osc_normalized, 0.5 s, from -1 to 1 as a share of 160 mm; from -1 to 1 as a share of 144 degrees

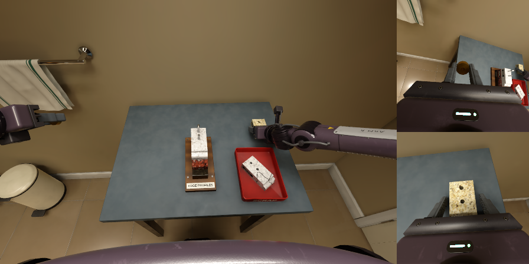R 597 -293 19, 72 0 -70, 0 -100 0, 78. L 442 363 286, 68 -17 -71, 3 -96 27, 29. Base. Head -2 53. Camera 129 -2 632, 60 -2 -80, -4 -100 0

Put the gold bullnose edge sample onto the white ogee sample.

[0.000, -0.003, -0.004, -0.001, -0.002, 0.000, 0.17, 0.000, 0.000, 0.000, 0.000, 0.000, 0.000, 1.00, 0.000, 0.000, 0.000, 0.000, 0.000]
